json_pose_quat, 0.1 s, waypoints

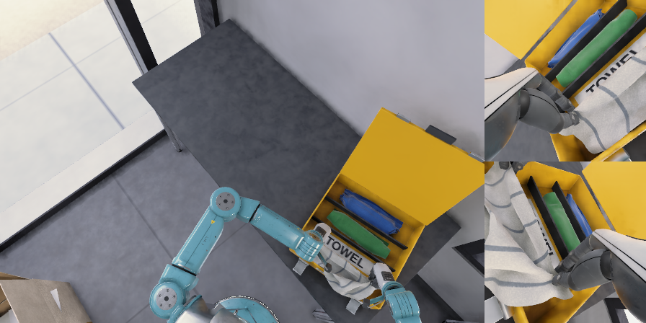R 529 -209 107, -12 -7 -99, 84 52 -14, 0, tips 16 38 126, 21 52 126, 4 52 126. L 518 17 107, -14 0 -99, -99 -2 14, 0, tips 17 -36 125, 21 -51 126, 3 -48 126. Base. Camera 225 52 1339, 27 28 -92, 63 -77 -4
{"right": {"position": [0.529, -0.209, 0.107], "rotation": [0.033, -0.487, -0.871, 0.061], "gripper": 0.000, "thumb": [0.016, 0.038, 0.126], "index": [0.021, 0.052, 0.126], "middle": [0.004, 0.052, 0.126]}, "left": {"position": [0.518, 0.017, 0.107], "rotation": [0.049, 0.713, -0.698, -0.048], "gripper": 0.000, "thumb": [0.017, -0.036, 0.125], "index": [0.021, -0.051, 0.126], "middle": [0.003, -0.048, 0.126]}, "base": [0.000, 0.000, 0.000]}

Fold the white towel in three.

{"right": {"position": [0.522, -0.208, 0.122], "rotation": [0.033, -0.493, -0.867, 0.060], "thumb": [0.019, 0.073, 0.110], "index": [0.019, 0.028, 0.115], "middle": [0.005, 0.040, 0.120]}, "left": {"position": [0.511, 0.018, 0.122], "thumb": [0.019, -0.067, 0.110], "index": [0.019, -0.028, 0.115], "middle": [0.005, -0.037, 0.120]}}
